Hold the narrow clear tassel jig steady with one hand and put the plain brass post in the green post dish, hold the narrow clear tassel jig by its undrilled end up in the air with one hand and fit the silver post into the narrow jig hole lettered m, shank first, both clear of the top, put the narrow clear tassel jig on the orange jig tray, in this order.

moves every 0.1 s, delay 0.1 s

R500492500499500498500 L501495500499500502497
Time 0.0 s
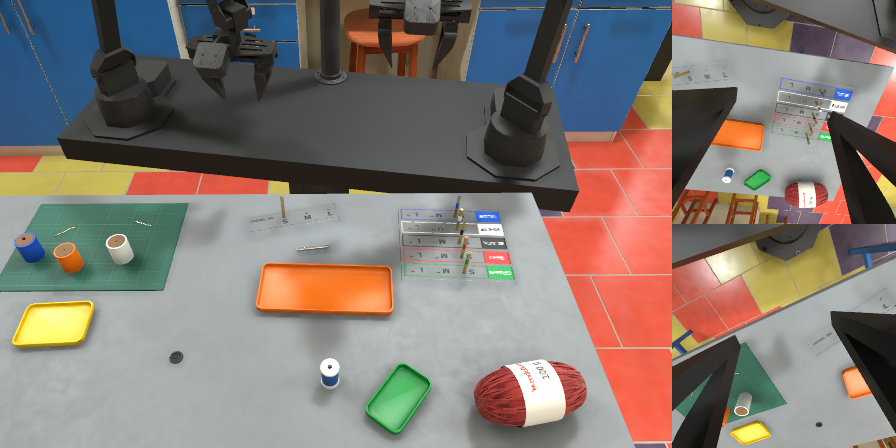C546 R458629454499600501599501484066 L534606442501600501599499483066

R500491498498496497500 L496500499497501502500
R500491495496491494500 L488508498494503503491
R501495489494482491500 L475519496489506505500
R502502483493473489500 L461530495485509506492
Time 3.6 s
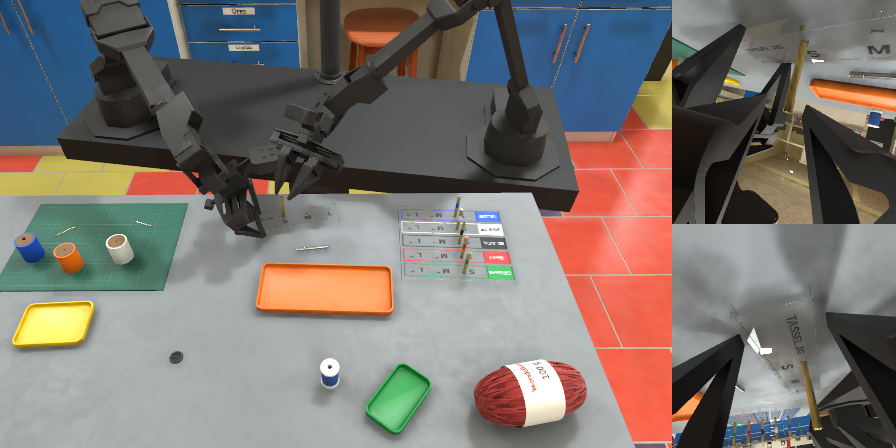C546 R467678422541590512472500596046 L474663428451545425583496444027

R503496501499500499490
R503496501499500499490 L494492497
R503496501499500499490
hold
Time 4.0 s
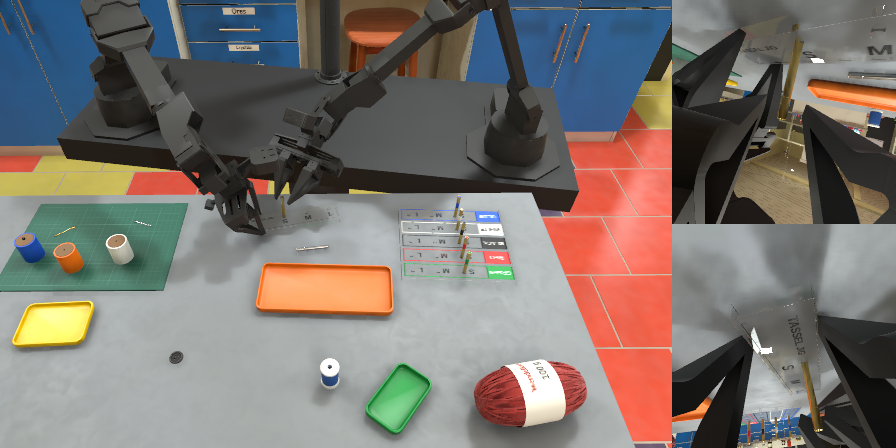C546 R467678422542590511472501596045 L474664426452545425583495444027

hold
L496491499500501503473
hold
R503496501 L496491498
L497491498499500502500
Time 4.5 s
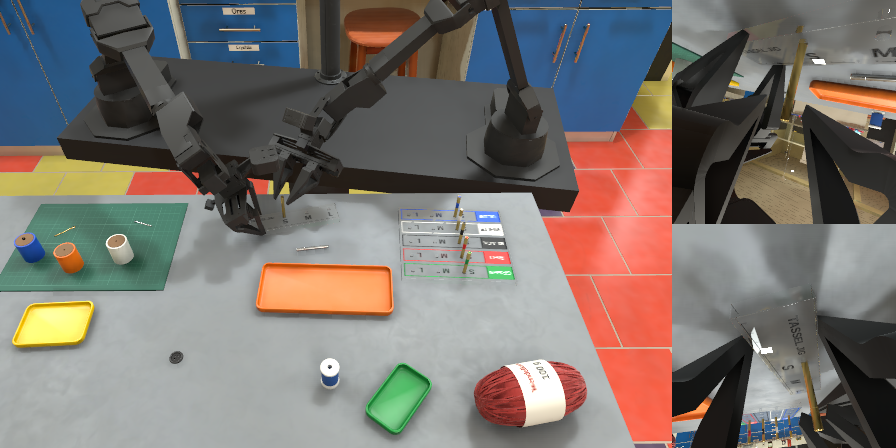C546 R467678422542590511472501596045 L474664426451545425583496444026

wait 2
L496489499
L496480499499500503500
L495471499499500505500
L495465499
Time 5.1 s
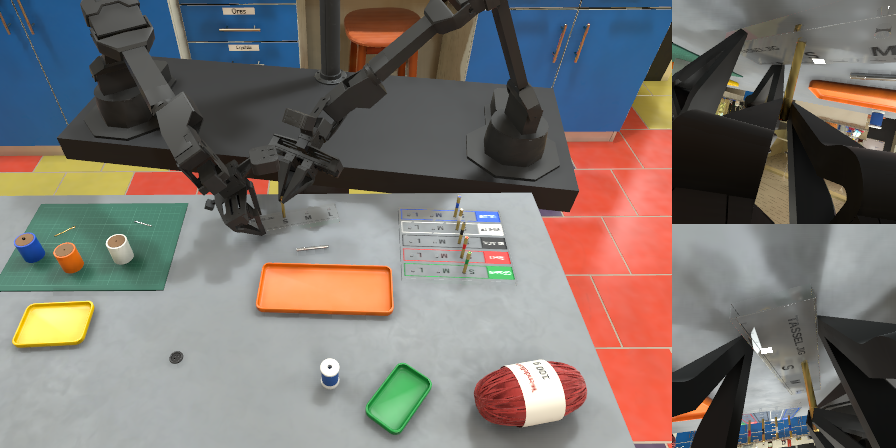C546 R467678422542590511472501596045 L474664426452545425582495444005

L495459500
L496457499
L498458498499499506500
L507466494502494509500
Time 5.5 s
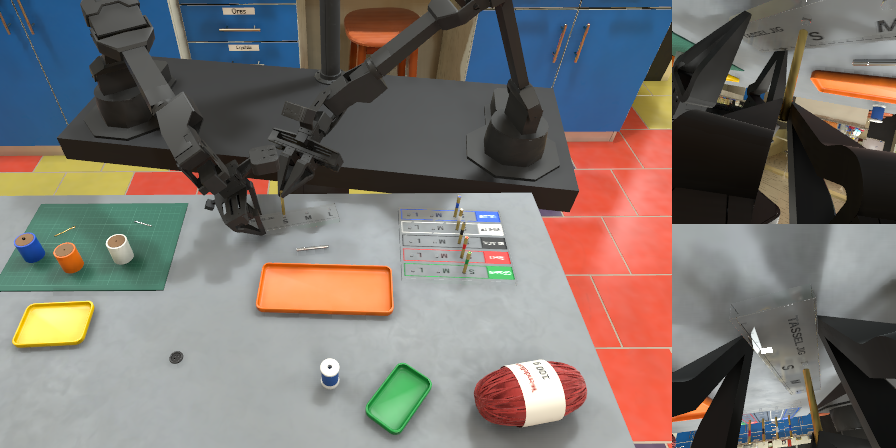C546 R467678422542590511472501596045 L474658426452545425583495444005

L518475487506487512500
L533481476511477518500
L545485467515469523500
L552485461518464527500
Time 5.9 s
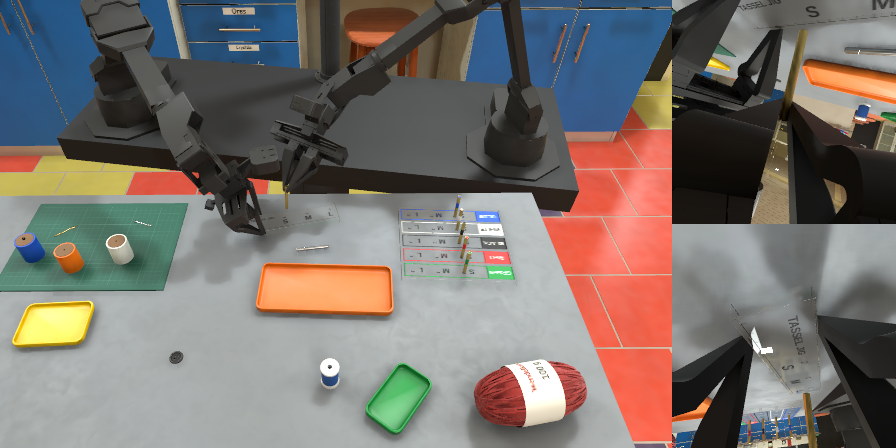C546 R467678422542590511472501596045 L478656423456546423588506453005

L553484460519462528500
L553483459520462529500
L552484458520462529500
L548489452519463530500
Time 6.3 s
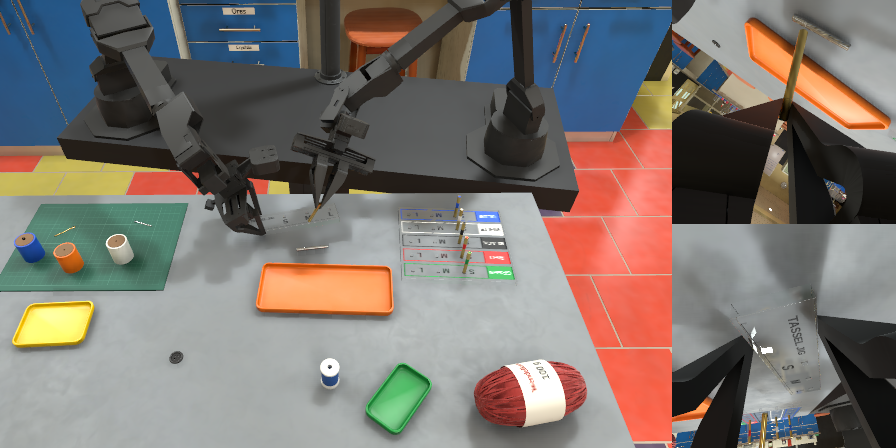C546 R467678422542590511472501596045 L497655409478556420591541503005

L543493444518463530500
L534493436516465531500
L527494431513467531500
L523500429512469530500
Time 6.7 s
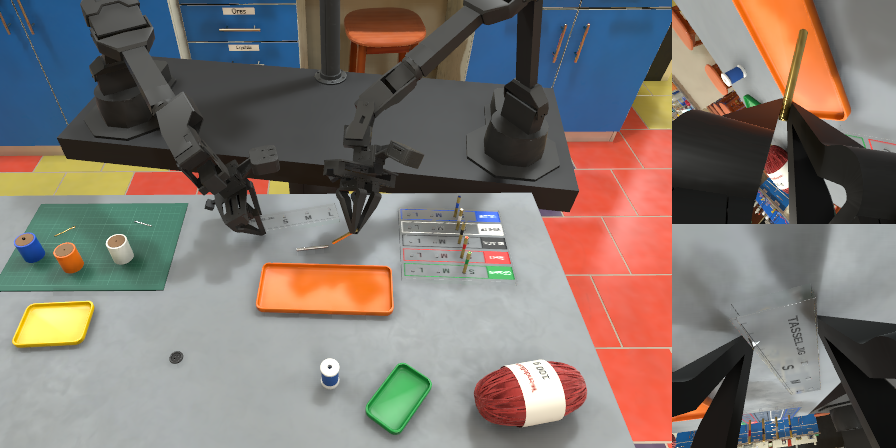C546 R467678422542590511472501596045 L510656394490567426568559543005

L521501429511470529500
L522500429510471528500
L523499430510470528500
L523499430510470529500
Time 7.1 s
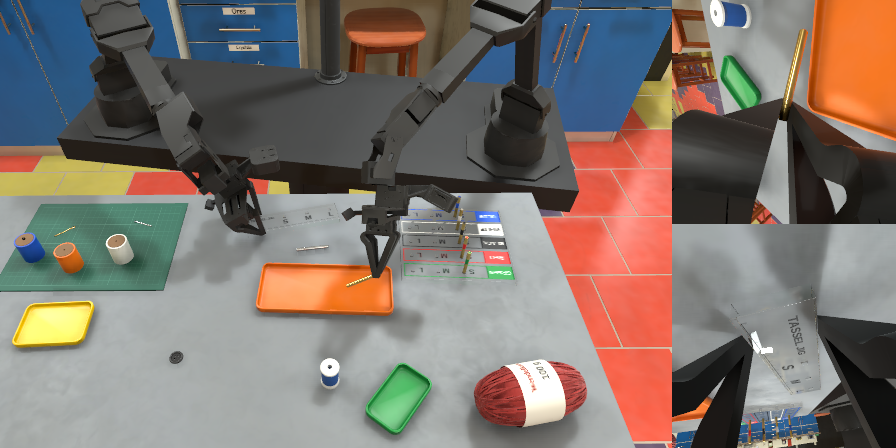C546 R467678422542590511472501596045 L520659369494575434524565572005

L521499430510470529500
L520499433509471528500
L517498438508473526500
L513495451506479521500
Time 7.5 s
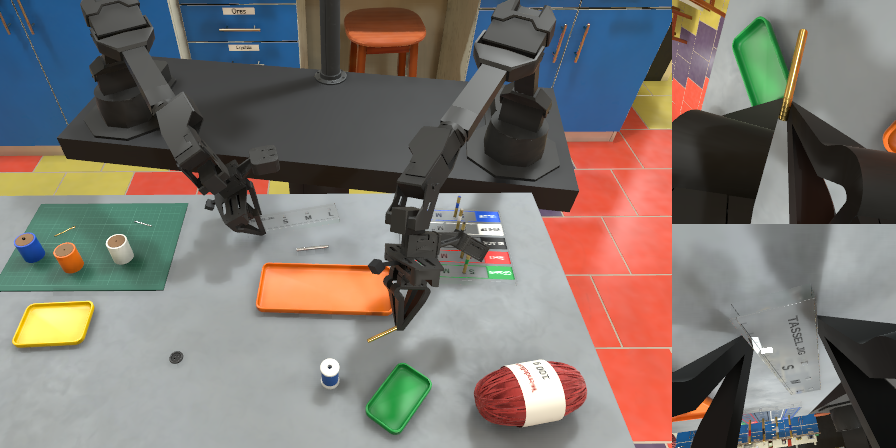C546 R467678422542590511472501596045 L527662348491581442479556580005

L509493464504485515500
L504490479502492510500
L499489489
L497488494498499503500
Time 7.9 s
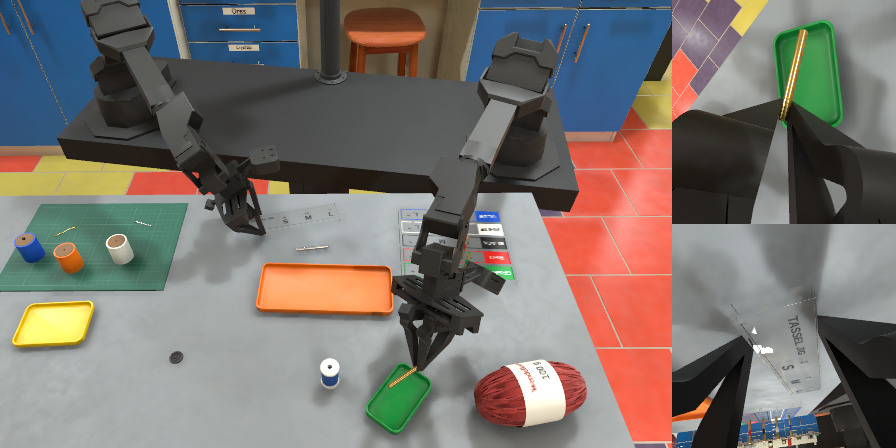C546 R467678422542590511472501596045 L531664337488583446458545578005

hold
hold
L496494495
L493500493497501501500
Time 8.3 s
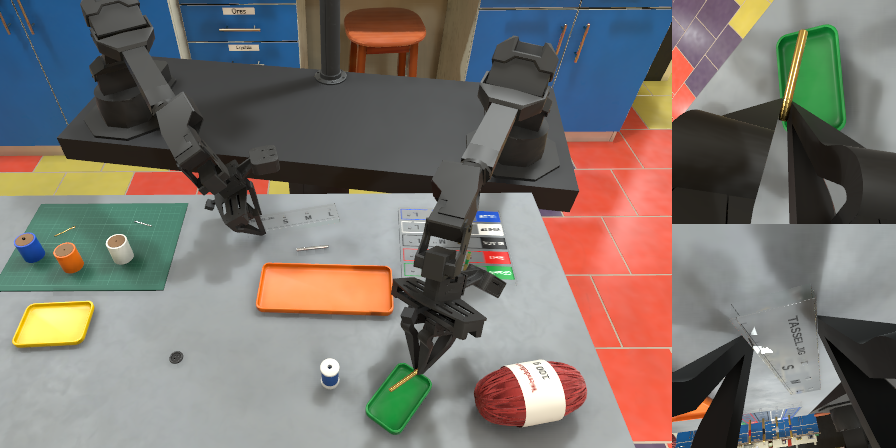C546 R467678422542590511473501596045 L531664336488583446457545578005

L491508491496501501500
L490513490
L491514492497501501500
L493513496498501500500
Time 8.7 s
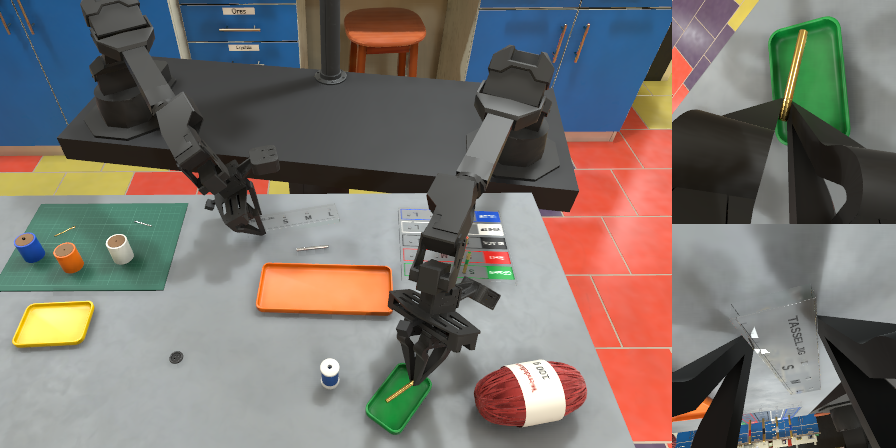C546 R467678422542590511473501596045 L530671335488583446457545578005

L495508497
L496503498498501501500
hold
L498497499498501501510
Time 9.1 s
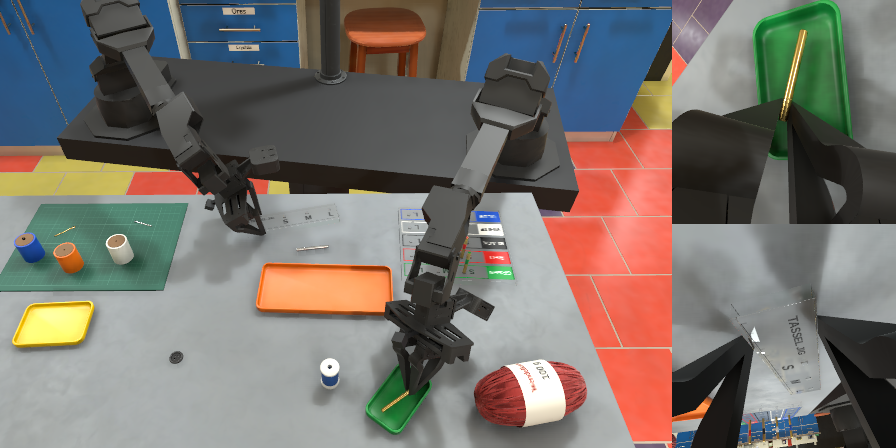C546 R467678422542590511473501596045 L529676335488583446458545579005

hold
hold
hold
hold
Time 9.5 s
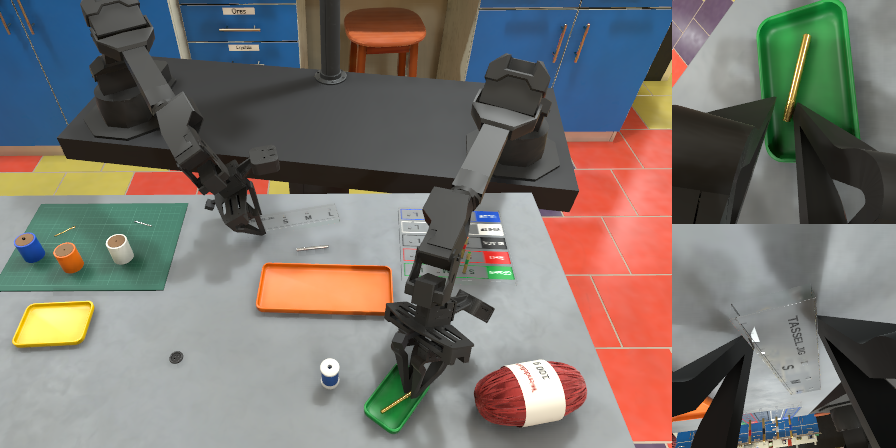C546 R467678422542590511473501596045 L529676334487582445458546578015

hold
R503493501 L498491500
R504477500498501498500 L499471499497500501500
R505461499496504497500 L499449499495502501507
R505453499496516497500 L495438507494511497500
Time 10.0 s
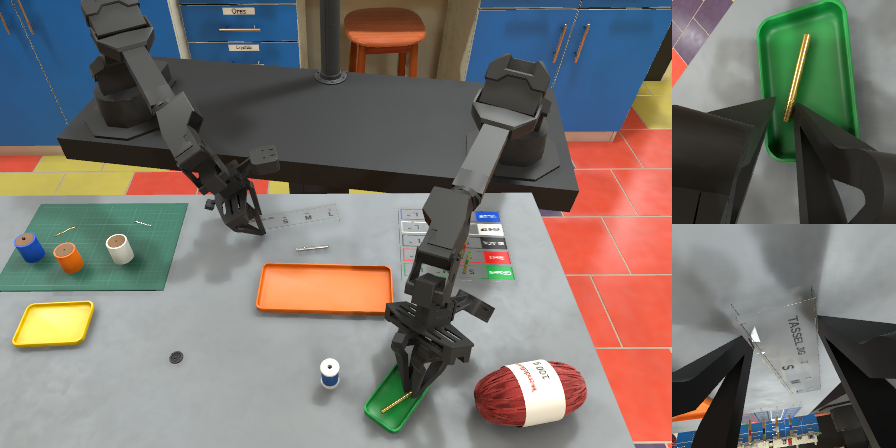C546 R467678422542590512473500596045 L529676334488583445458546578015

R505450500495529496500 L490431516494522492531
R505457501494540495500 L486436528494532487500
R504467502494543495500 L483446538495538483516
R504473502494544495500 L482451542494541481500
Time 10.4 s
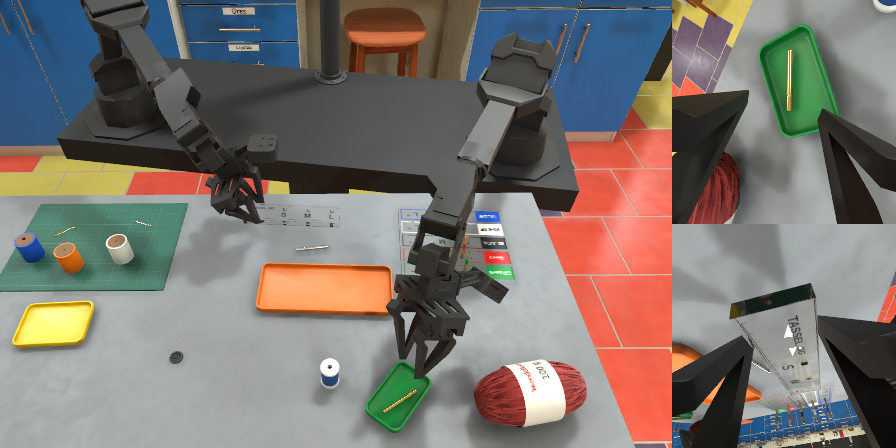C546 R467670423543590493515500599045 L527662342484584448493552585066

R503475502494543495500 L483453542494542481500
R503476502494541495500 L485457542493543482500
R503477502494539495500 L486461542493543483500
R502477502494537496500 L485466542492543484500
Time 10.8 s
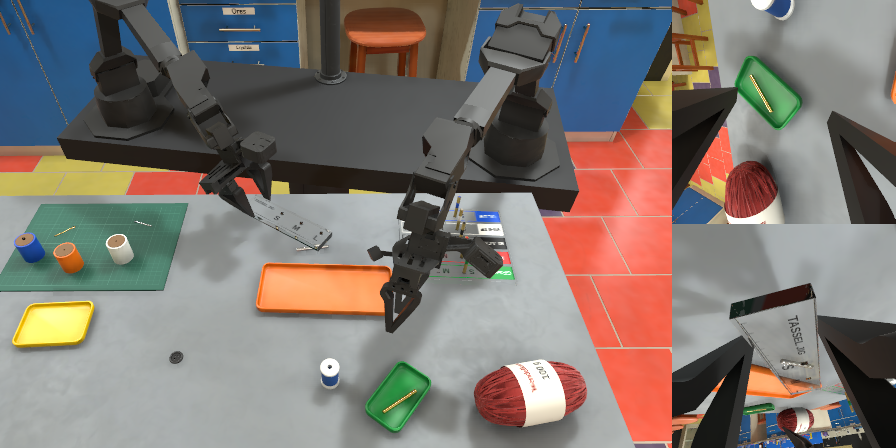C546 R467669424536589474557500582045 L522656354480586453541551575066

R501479502495537497500 L483470542491544485500
R501483501495537498500 L481474542490544486500
R501487500496538499500 L481478543490545488500
R502488500496540499500 L483481543490545489500
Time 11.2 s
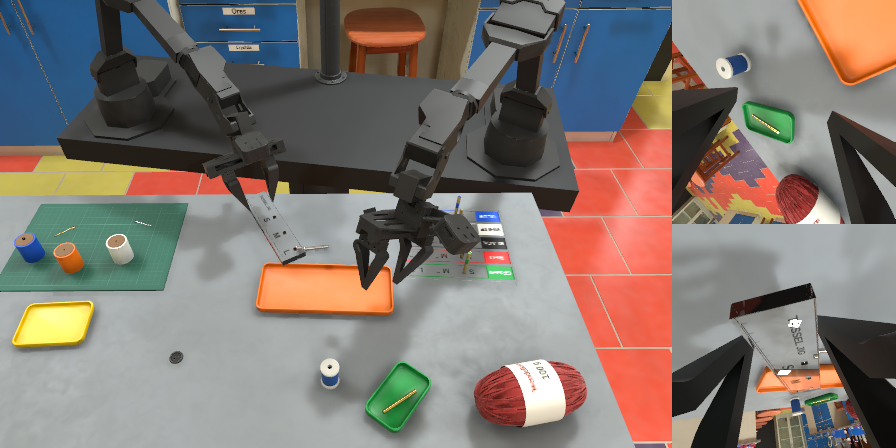C546 R466669426519589458591500541045 L517652369474588460585541533066

R502489500496542499500 L484483543490545489500
R501490501496544500500 L486484543490544489500
R501489502496544500500 L486484543490544489500
R501489504497544499500 L486484543491545489500
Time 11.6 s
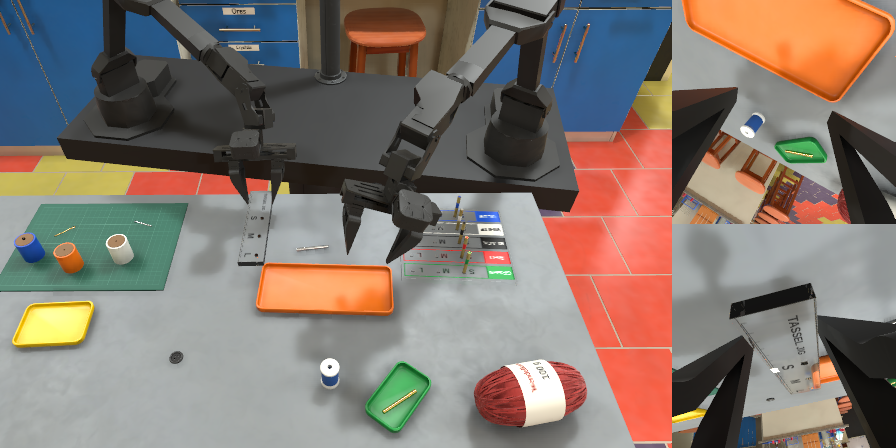C546 R466669427495588453599500490045 L513653383469589468595526480066

R501490505498545499500 L487485542491545489500
R502491505498546498500 L487485543491545489500
R501493505498545499500 L488485543491545489500
R501498505498544498500 L488485541491543489500
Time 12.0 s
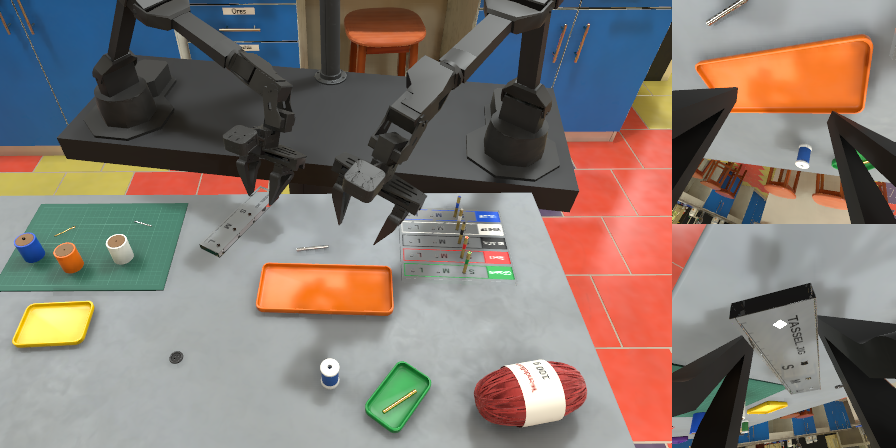C546 R465669430472588461580499440045 L509653396469592478573508432066

R500501505498540498500 L489485537491540490500
R501502504499532498500 L491485529493531493500
R502500502499522499500 L494484520494521496500
R502497499499513499500 L497484511496511499500
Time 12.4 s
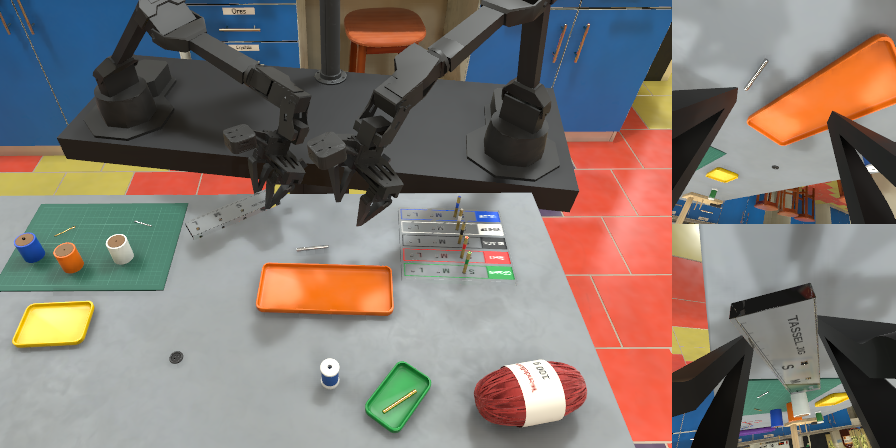C546 R465672432460588473553498415045 L506654406472594484543497410066

hold
hold
L500485500498501502500
hold
hold
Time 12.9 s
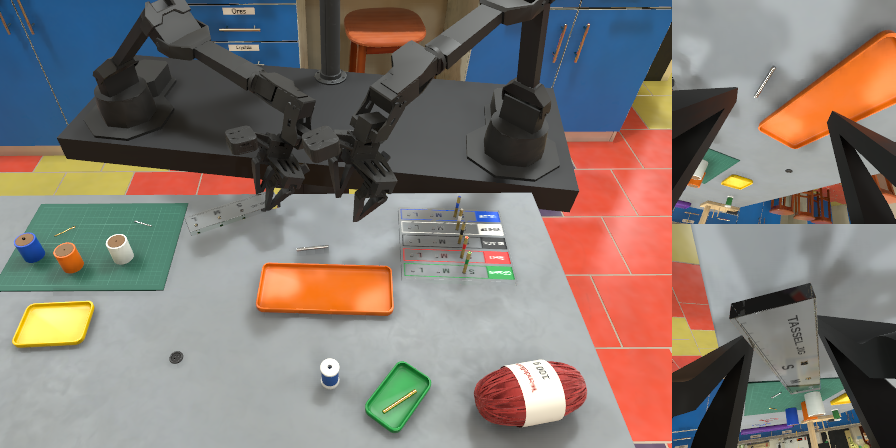C546 R465672432458587476547499412045 L505653408473595484538496407066

R504497495499500498500
R506502493500500498500
R505507493
R504506494
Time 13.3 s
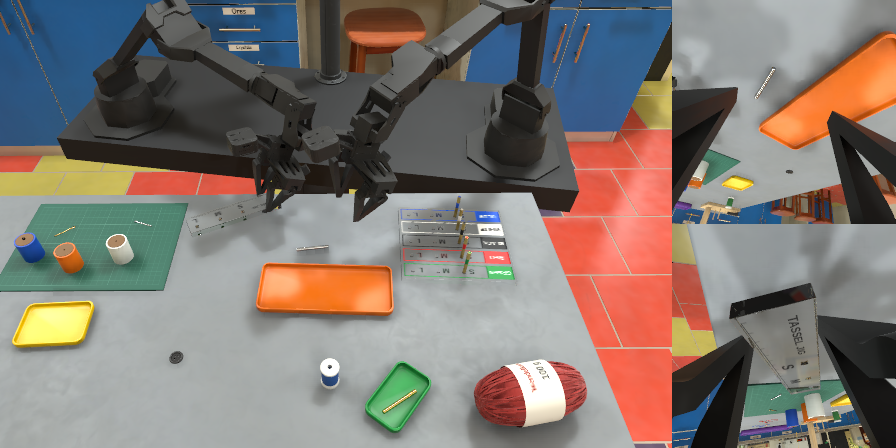C546 R466674432458588477547499412045 L506653408473595485537496407066

R503502495
R503498496498501498515
hold
hold
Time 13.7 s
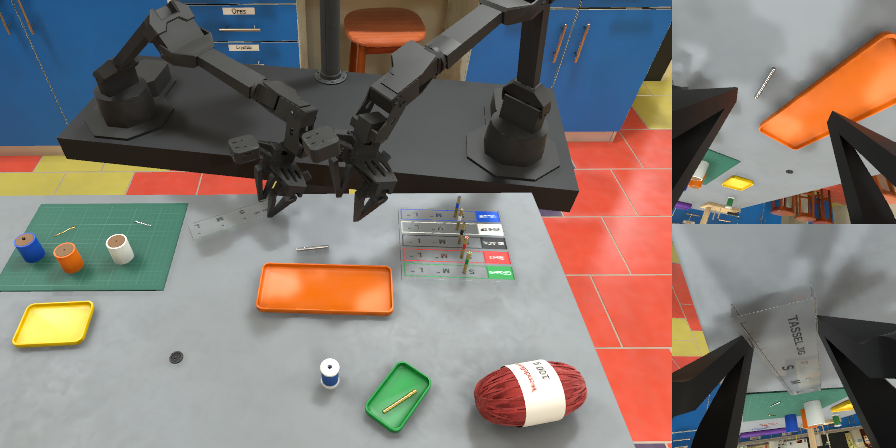C546 R466676431458588477547500412050 L506653408473595485537496407066

R502497498499500499500
R502493498
R503476498498500497500
R506458496498500494476
R516448487499503481500
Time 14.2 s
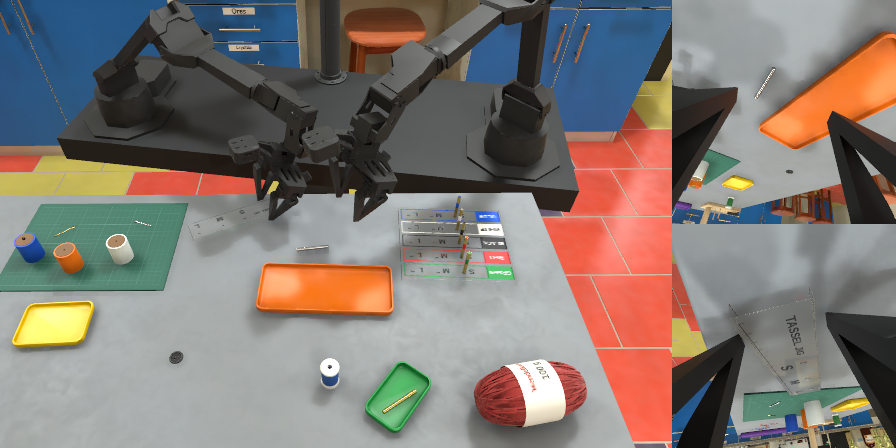C546 R466676431458588478547500412044 L506653408473595485537496407066

R527445475501508466480
R533451464502513455500
R533460458503516450500
R534470457503519448500
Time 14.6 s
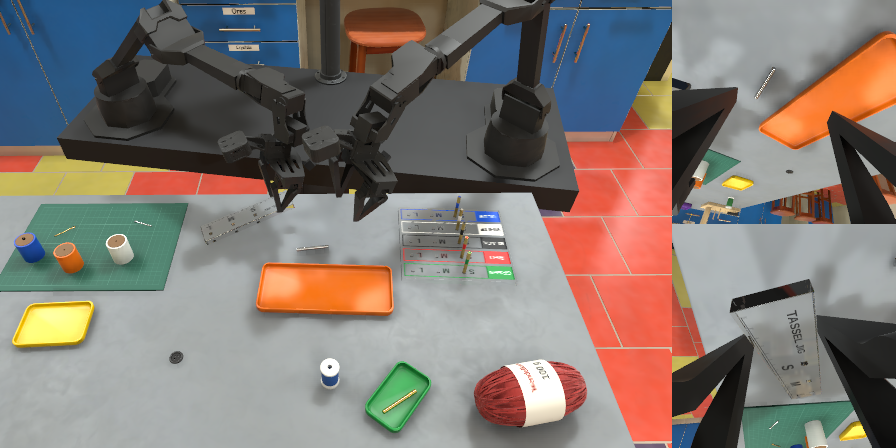C546 R473669425484598485537491408045 L506653408473595485537496407066

R537475459502521448500
R538480463502522451500
R536484468501522455500
R528491474501519465500
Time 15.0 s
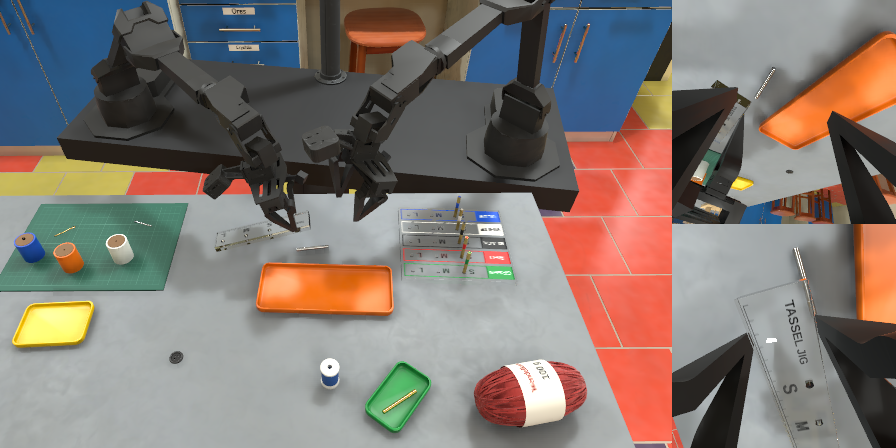C546 R485670411537592487503485401045 L506653408473595485537496407066

R520496481501515475500
R512493488
R507493494500504492500
hold
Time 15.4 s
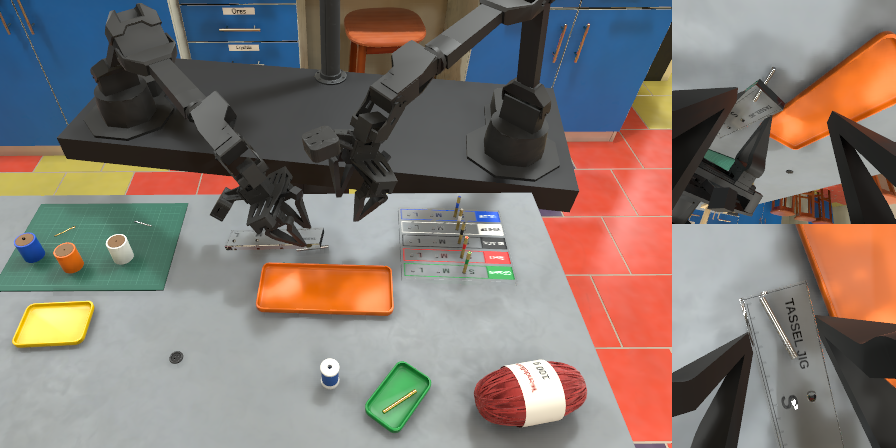C546 R489671406553583482488487402044 L506653408473595485537496407066

hold
R507491509502499503500 L500486505497505504500
R512489519504497508500 L502489512497511506500
R521488532505495510500 L505492525497520508500
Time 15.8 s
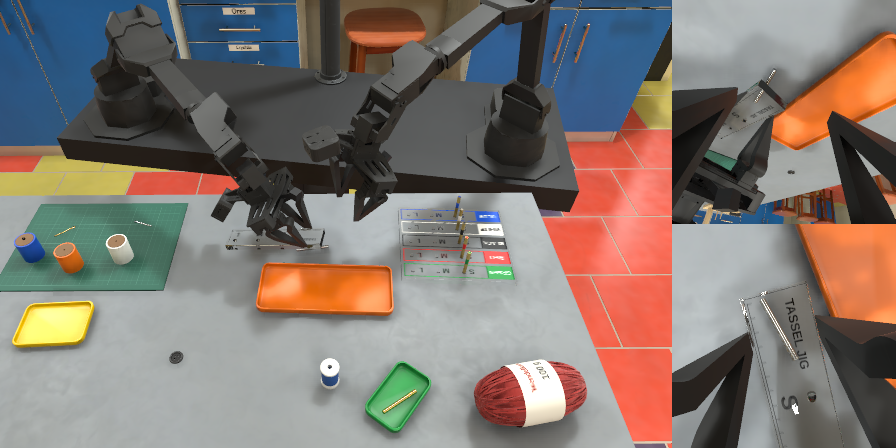C546 R489672408550586486488490401044 L506654409472595486532495405066

R529487541503494509500 L508494534497526510500
R533483544 L510495537497529511500
R533481540 L509495535497527511500
R527492531499498500500 L507493527498521509500
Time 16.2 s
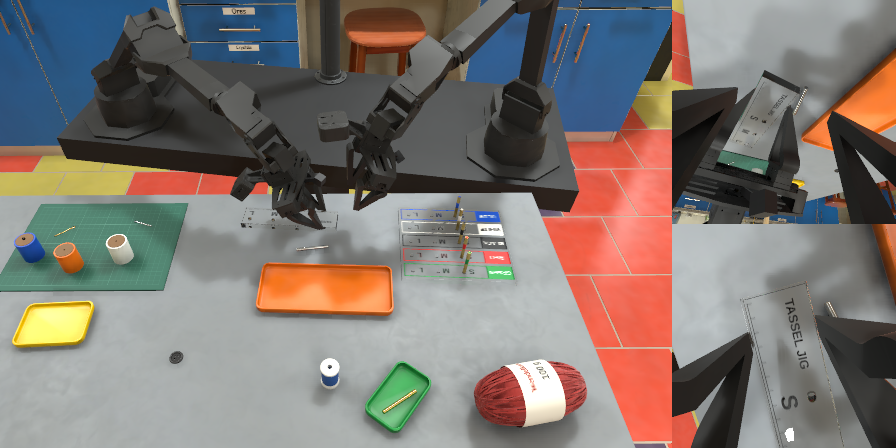C546 R498672422542591492493495400044 L509656421461592496499495400066

R518504522500498501500 L505492519499514507500
R510509512 L502490511499507505500
R505512505
R503505500
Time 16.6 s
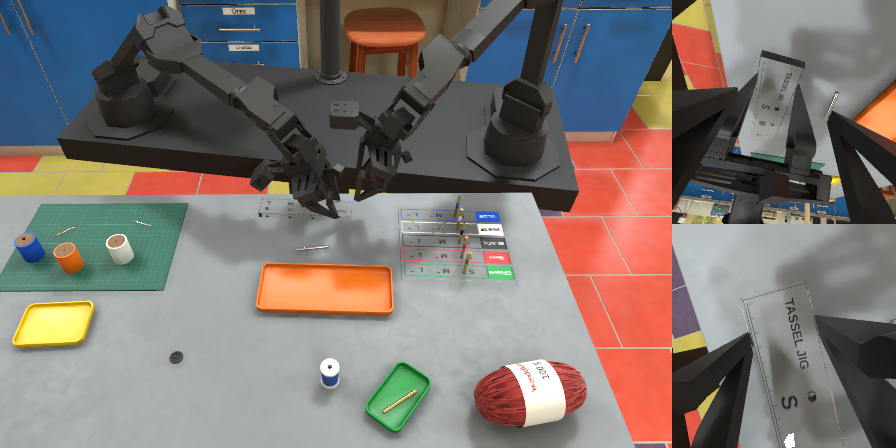C546 R502676428540591494496496400044 L511657426458591502487495401066

R502499499499500498518 L499488499
hold
hold
hold
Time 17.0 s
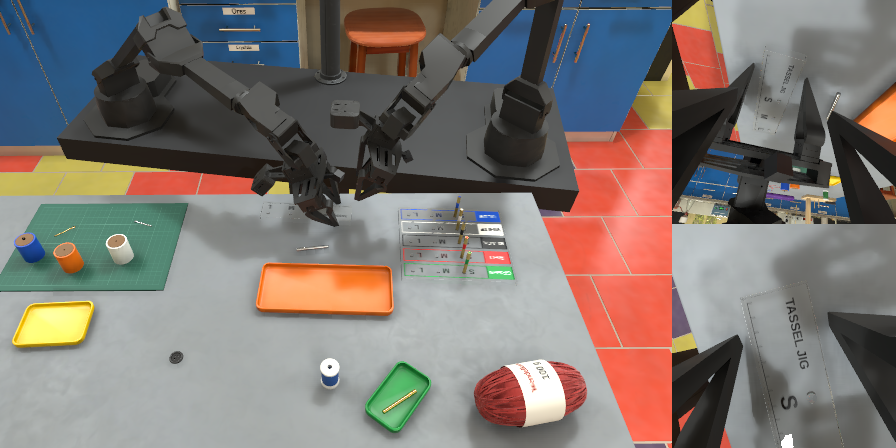C546 R502678428540591494496496400062 L511657427458591502487496401066

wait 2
R503473497498501497500
R502457494497501496500
R497446486496501493500
R492440476494501490500 L498490499
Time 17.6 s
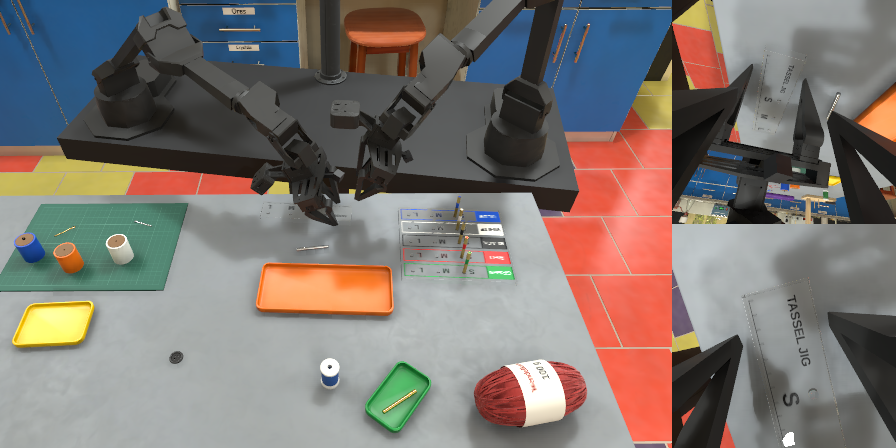C546 R502676429539592495495497400062 L511657427458591502487496401066

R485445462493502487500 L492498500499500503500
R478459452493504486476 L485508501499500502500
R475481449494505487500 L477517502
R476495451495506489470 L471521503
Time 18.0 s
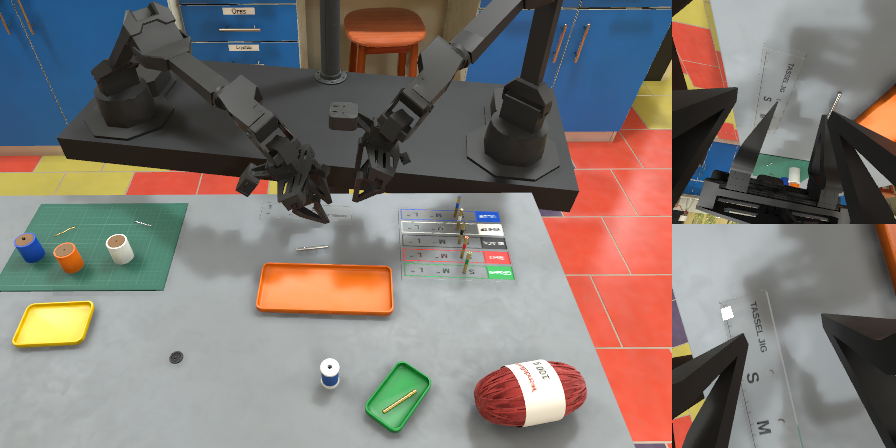C546 R496670416549587490493493401038 L508661427457590502487496401066

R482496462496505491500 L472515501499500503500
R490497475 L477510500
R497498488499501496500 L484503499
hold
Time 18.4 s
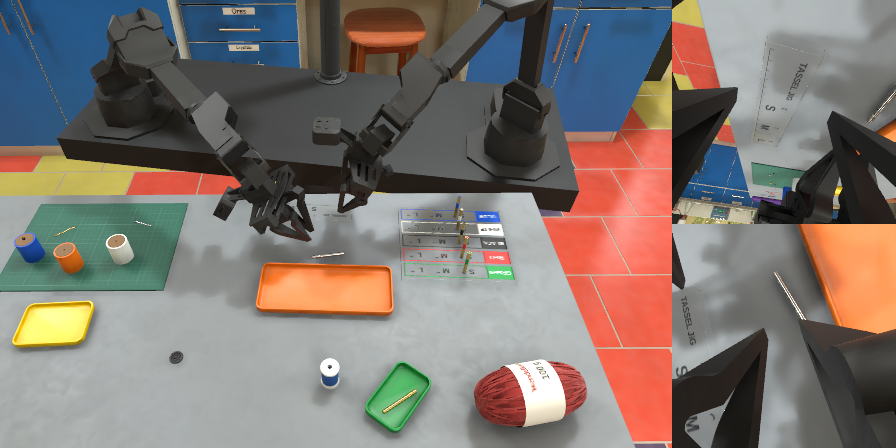C546 R490671406553583486488491401024 L502667428457590502486496401066

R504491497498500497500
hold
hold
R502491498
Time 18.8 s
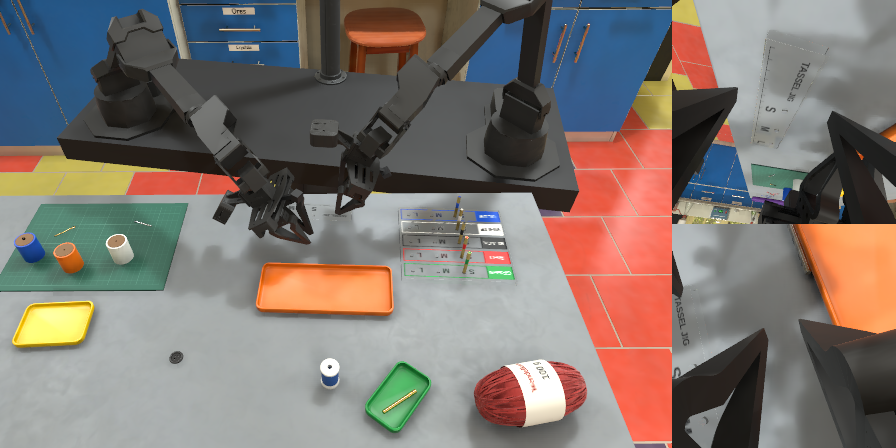C546 R490671406554583486488491401024 L502668428457590502486496401066

hold
R501489499 L495492496499500502490
R493479500498501498500 L497491489499500499500
R482469502497503497500 L501490480499500495473
